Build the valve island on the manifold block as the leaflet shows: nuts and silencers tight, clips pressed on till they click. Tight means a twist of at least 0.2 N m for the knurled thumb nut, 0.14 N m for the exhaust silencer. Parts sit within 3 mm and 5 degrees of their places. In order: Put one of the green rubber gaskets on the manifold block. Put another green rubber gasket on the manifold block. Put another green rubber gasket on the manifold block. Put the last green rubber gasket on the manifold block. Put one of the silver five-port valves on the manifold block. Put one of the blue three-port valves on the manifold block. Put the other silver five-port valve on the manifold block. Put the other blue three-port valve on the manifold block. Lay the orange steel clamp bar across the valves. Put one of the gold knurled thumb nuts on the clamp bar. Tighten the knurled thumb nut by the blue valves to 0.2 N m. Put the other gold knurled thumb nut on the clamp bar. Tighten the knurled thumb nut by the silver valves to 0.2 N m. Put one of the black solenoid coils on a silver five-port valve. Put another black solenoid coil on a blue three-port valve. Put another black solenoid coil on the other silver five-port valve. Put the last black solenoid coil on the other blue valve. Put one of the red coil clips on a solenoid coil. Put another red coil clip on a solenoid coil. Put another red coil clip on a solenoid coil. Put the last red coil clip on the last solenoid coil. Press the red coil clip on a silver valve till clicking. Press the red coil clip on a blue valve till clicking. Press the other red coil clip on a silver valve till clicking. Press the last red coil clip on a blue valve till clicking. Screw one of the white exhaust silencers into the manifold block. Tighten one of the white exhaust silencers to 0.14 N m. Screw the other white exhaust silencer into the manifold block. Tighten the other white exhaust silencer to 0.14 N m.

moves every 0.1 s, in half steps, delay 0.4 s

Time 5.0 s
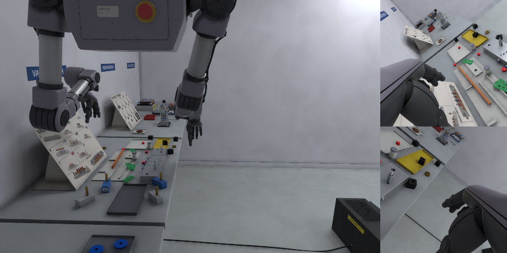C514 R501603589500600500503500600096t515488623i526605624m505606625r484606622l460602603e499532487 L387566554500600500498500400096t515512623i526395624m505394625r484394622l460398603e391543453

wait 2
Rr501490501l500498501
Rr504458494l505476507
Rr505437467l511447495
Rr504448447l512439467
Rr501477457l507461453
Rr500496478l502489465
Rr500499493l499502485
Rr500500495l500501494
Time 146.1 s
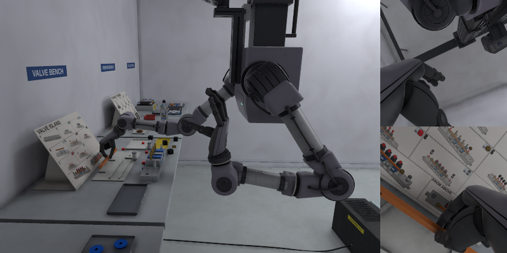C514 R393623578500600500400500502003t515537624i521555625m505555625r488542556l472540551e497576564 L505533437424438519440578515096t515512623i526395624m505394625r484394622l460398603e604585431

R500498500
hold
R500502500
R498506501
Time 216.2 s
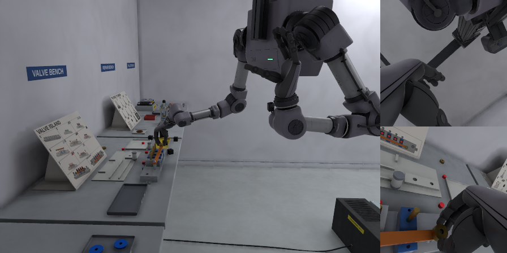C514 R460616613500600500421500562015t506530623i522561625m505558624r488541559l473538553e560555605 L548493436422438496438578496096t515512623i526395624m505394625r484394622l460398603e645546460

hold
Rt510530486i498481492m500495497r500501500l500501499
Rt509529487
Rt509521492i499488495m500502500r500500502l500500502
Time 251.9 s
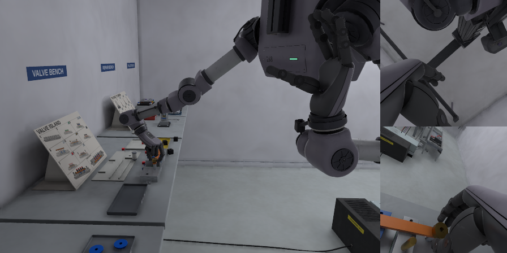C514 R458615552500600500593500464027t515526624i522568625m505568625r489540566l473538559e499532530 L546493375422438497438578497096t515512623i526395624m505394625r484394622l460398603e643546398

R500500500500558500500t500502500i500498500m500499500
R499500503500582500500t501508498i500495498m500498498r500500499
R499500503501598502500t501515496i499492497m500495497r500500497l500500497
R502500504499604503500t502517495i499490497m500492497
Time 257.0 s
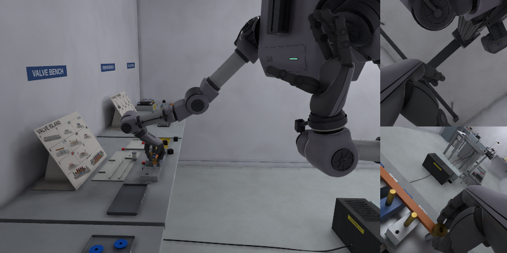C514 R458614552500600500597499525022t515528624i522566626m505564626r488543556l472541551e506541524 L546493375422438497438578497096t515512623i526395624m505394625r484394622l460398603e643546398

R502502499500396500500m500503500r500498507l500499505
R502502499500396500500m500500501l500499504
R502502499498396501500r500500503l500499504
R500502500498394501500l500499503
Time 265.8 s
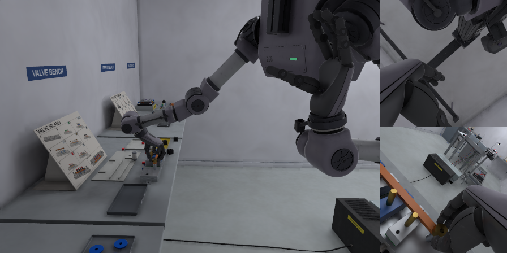C514 R458615552500600500596500527022t517528625i522564626m505564626r488543556l472540551e507541524 L546493375422438496438578497096t515512623i526395624m505394625r484394622l460398603e643546398

R500502500500396500500t499498500i501506499r500497507l500499504
R500502500500394500500t499501500i500501500r500499505l500499504
R501500502501396502500i500498500r500500504l500499504
R501500502501396502500l500499504
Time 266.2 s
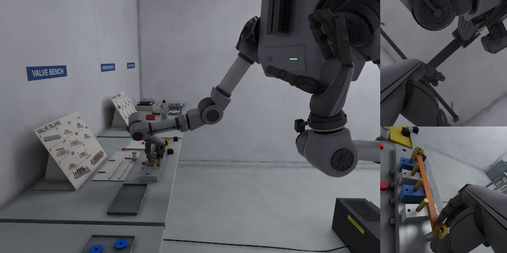C514 R458615552500600499560501580032t516522624i522569626m505570626r488542558l472540552e521551523 L546493375422438497438578497096t515512623i526395624m505394625r484394622l460398603e643546398

R501500502499396503500r500500502l500499502
R500500500499392503500l500499501
R500498500499392503500
R500498500498396501500
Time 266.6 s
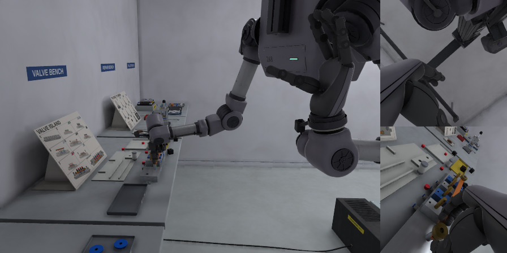C514 R458615552501600500485501599035t515522624i523572625m505572626r489540565l473538558e541558527 L546493375422438497438578497096t515512623i526395624m505394625r484394622l460398603e643546398

R501500502498396501500
R499500503496398502500
R499498503496400502500
R498496501496406502500
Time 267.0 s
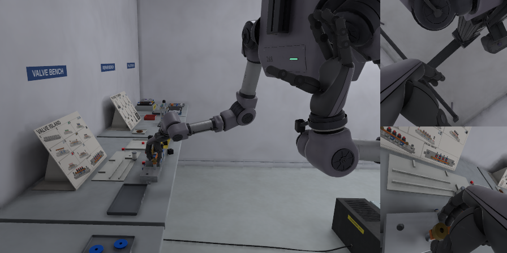C514 R458615552501600501418501557035t515522624i523572625m505572625r489540566l473537559e558556542 L546493375422438497438578497096t515512623i526395624m505394625r484394622l460398603e643546398

R499498503498412501500
R499500503497414499500
R498498501497414499500
R497496499497410499500
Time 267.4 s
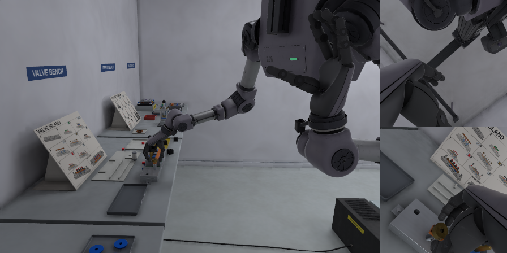C514 R458615552501600501401501485035t515522624i523572625m505572625r489540566l473537559e561546560 L546493375422438497438578497096t515512623i526395624m505394625r484394622l460398603e643546398

R498496501497404499500
R497496499497398499500
R497496499499396498500
R497498499499396498500
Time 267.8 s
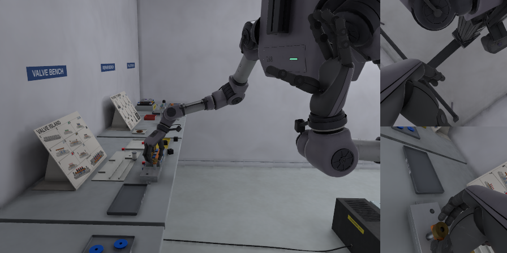C514 R459615552500600501431501428035t515522624i523572625m505572625r489540566l473537559e551538569 L546493375422438497438578497096t515512623i526395624m505394625r484394622l460398603e643546398

R499500498499394498500
R499498498501394497500
R500498496501394497500
R500496496501398497500
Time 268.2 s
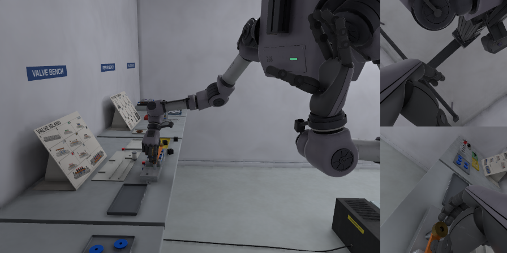C514 R458615552499600501501501400035t515522624i523572625m505572625r489540566l473537559e531539560 L546493375422438496438578497096t515512623i526395624m505394625r484394622l460398603e643546399

R500496496503414496500
R503498496503434496500
R502498499503464496500
hold
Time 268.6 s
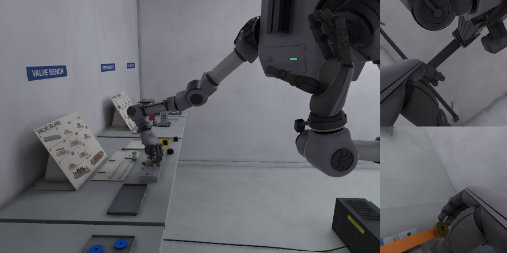C514 R458615552498600499572500430035t515522624i523572625m505572625r489540566l473537559e507535541 L546493375422438496438578497096t515512623i526395624m505394625r484394622l460398603e643546399

hold
hold
hold
hold
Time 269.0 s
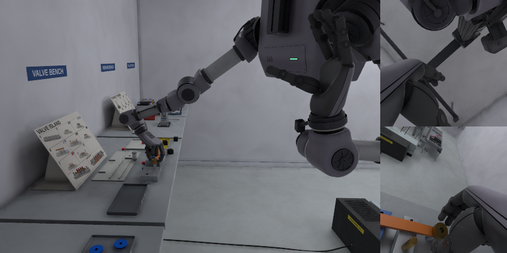C514 R458615552500600499593500464035t515522624i523572625m505572625r489540566l473537559e498530530 L546493375422438496438578497096t515512623i526395624m505394625r484394622l460398603e643546399

Rt500503500i500497500m500496500
Rt500505500i500496500m500495500
Ri500496500m500495500
R502500499501502502500t500505500i500496500m500494500
R502500499501504502500t500504500i500496500m500495500
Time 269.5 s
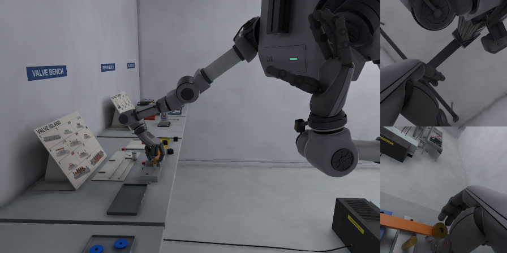C514 R458615552500600500593500464034t515522624i523572625m505572625r489540566l473537559e497530529 L546493375422438497438578497096t515512623i526395624m505394625r484394622l460398603e643546398

R503500501500508500500t500504500i500496500m500494500
R497500499500532500500t500500499i500496500m500494500
R500500500500558500500t500502499i500499500m500498499
R501500502500582500500t501508498i500497499m500497498r500500499l500500499
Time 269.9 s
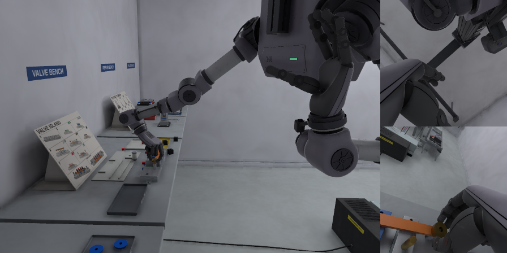C514 R458615552500600500593500463023t515528624i522567625m505565626r489540566l473537559e499532530 L546493375422438497438578497096t515512623i526395624m505394625r484394622l460398603e643546398

R499502503499600503500t501515497i500495499m500495497r500500497l500500498
R500500504499606503500t502518496i499493498m500492497l500500497
R502500504498606501500t502515496r500500497
R503500501496608502500i499491497m500491496r500500497l500500498
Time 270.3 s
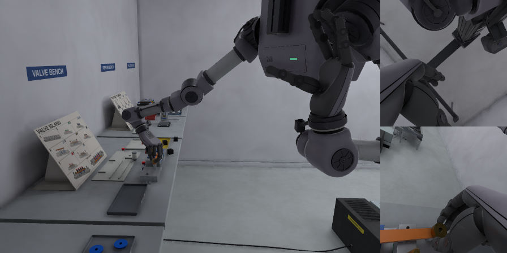C514 R458615551500600501577500436021t515527624i522564625m505562626r489540566l473537559e502533534 L546493375422438497438578497096t515512623i526395624m505394625r484394622l460398603e643546398

R502500499496610502500l500500498
R502500499496606502500r500500497l500500498
R503500501499606503500
R502500499499598503500t503516495i499493498r500501497l500501498
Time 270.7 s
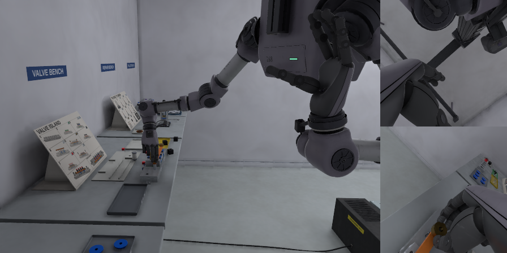C514 R458615552500600502509502400018t514530624i522565625m505562626r489540562l473537556e522539553 L546493375422438497438578497096t515512623i526395624m505394625r484394622l460398603e643546398

R504500498499590503500
R501500497499584503500
R501498497500584504500i499492498m500492497r500501498l500501498
R500498496500588504500
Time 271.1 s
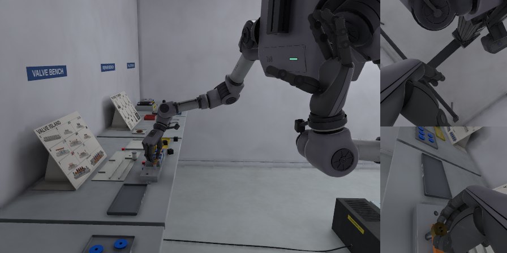C514 R458615552501600502435502424018t514530624i522564625m505561625r489540559l473537554e545537568 L546493375422438497438578497096t515512623i526395624m505394625r484394622l460398603e643546398

R500500496502592504500
R498500496501602502500
R498498496501606502500
R498498496501608502500
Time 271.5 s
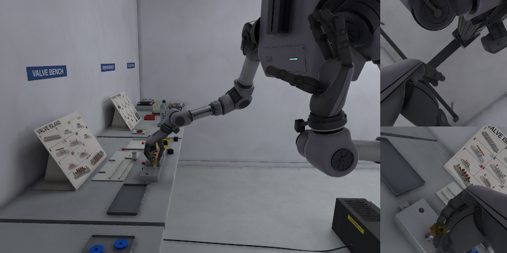C514 R459615552501600500402501480018t515530624i522565625m505562626r488542557l473539552e558542565 L546493375422438497438578497096t515512623i526395624m505394625r484394622l460398603e643546398

R496498497503606501500t503515496r500501500l500501499
R496498497503608501500
R496498497503608501500
R496498497502602499500
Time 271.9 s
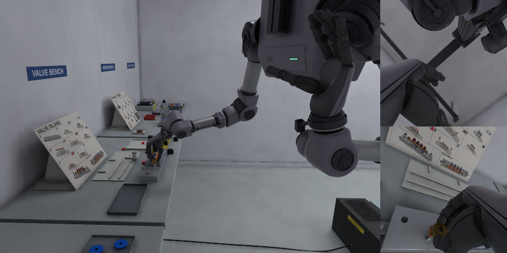C514 R459615552500600499415501553018t515530624i522565625m505562625r488542556l472539551e561553549 L546493375422438496438578497096t515512623i526395624m505394625r484394622l460398603e643546399

R495498498502588499500
R496498500502564499500
R497496499502536499500
hold
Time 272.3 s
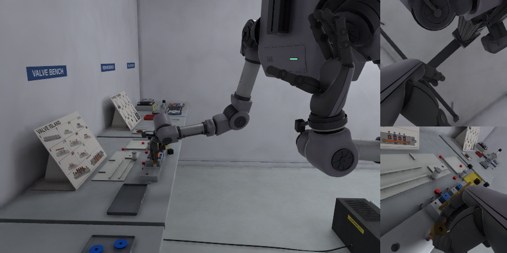C514 R459615552499600499480501598018t515530624i522564625m505561625r488543556l472540550e549559532 L546493375422438496438578497096t515512623i526395624m505394625r484394622l460398603e643546399

hold
R496498500t503512497i499494498m500494498
Rt501504499i500498499m500498499
Rt500499500i500501500m500501500
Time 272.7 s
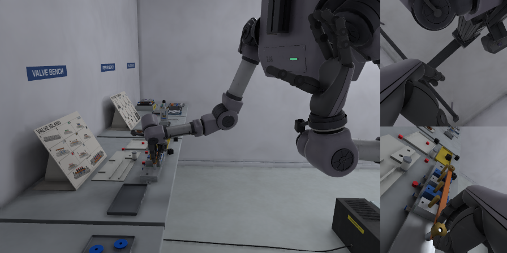C514 R459615552499600500519500598018t514530624i522564625m505561626r488543556l472540550e536557525 L546493375422438496438578497096t515512623i526395624m505394625r484394622l460398603e643546399

R497498499500494500500
R498498501500472500500t500499500i500501500m500501500
R498500501500448500500i500501500
R500500500500426500500t501497500i500503500m500502499
R500500500500412500500t501494500i501506500m500508499r500499503l500499503
R501500502500404500500m500510499r500499505l500499504
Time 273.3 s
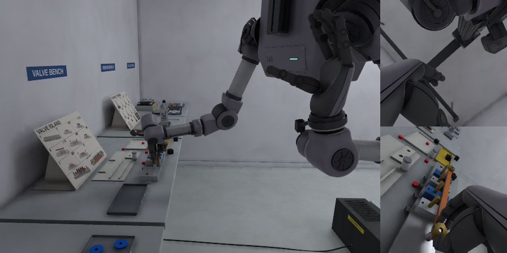C514 R459615552500600500518500598022t514528624i522566625m505563626r488543556l472540550e536557525 L546493375422438497438578497096t515512623i526395624m505394625r484394622l460398603e643546398

R501500502500404500500t500497500i500503500m500507500r500499505l500499505
R500500500498402501500m500501500r500499505l500499505
R502500499498402501500r500499505l500499504
R501500502498404501500r500499504l500499503
